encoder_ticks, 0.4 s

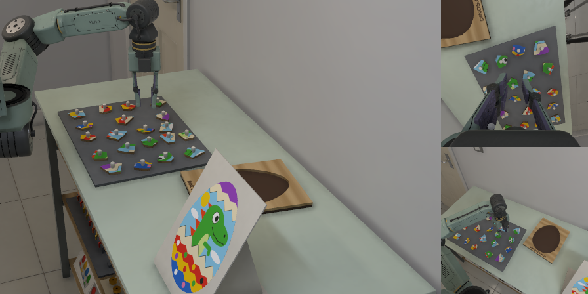R joints -78 109 66 112 -117 -104 65, 609 117 1012, 0 0 -100, -96 29 0, 28. Torso joints 610. Base. Camera 126 -1505 1766, 35 81 -47, 92 -39 2
1165,3283,2800,3321,720,866,2791,28,610,0,0,2048

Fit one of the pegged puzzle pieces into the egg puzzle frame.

1240,3253,2826,3292,767,864,2970,28,610,0,0,2048
